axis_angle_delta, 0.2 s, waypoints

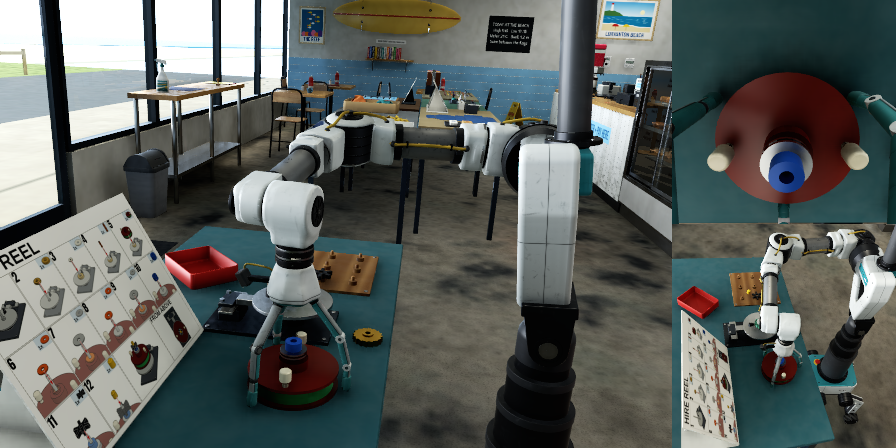R 405 246 14, 0 0 -100, -36 -93 0, 165, tips 0 -87 199, 77 45 199, -79 45 199. Base. Camera 105 1030 540, 28 -92 -29, -95 -30 5

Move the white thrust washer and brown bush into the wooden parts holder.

position: 0.0 0.0 2.1; gripper: 16.1; thumb: 0.0 0.0 0.0; index: -0.2 -0.1 0.0; middle: 0.3 -0.2 0.0
base: 0.0 0.0 0.0
